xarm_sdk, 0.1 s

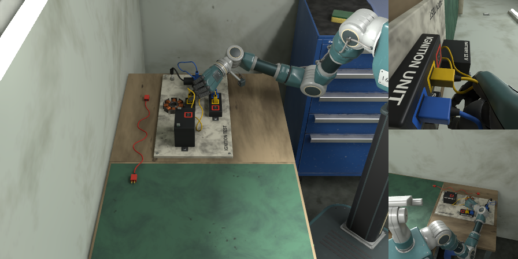R 365 -608 63, 65 -52 -56, 71 67 20, 3, tips 9 35 124, 15 62 127, 7 45 62, -10 43 56, -22 42 51. Base. Camera 1327 432 1096, -52 -56 -65, -73 69 -1
arm.set_servo_cartesian([365.5, -608.1, 63.4, 159.9, 53.6, 117.2])
arm.set_gripper_position(27)
arm.move_thumb(9.3, 35.1, 123.8)
arm.move_index(15.2, 61.5, 126.8)
arm.move_middle(6.9, 44.8, 62.4)
arm.move_ring(-10.0, 43.0, 56.0)
arm.move_little(-21.7, 41.5, 51.1)
base.move(0.0, 0.0, 0.0)

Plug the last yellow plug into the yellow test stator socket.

arm.set_servo_cartesian([365.5, -608.5, 59.8, 169.3, 54.8, 126.2])
arm.set_gripper_position(0)
arm.move_thumb(15.8, 41.0, 121.3)
arm.move_index(17.2, 51.0, 122.3)
arm.move_middle(5.9, 44.3, 68.9)
arm.move_ring(-10.0, 40.5, 62.0)
arm.move_little(-21.2, 40.0, 54.6)
base.move(-0.1, -0.1, 0.0)
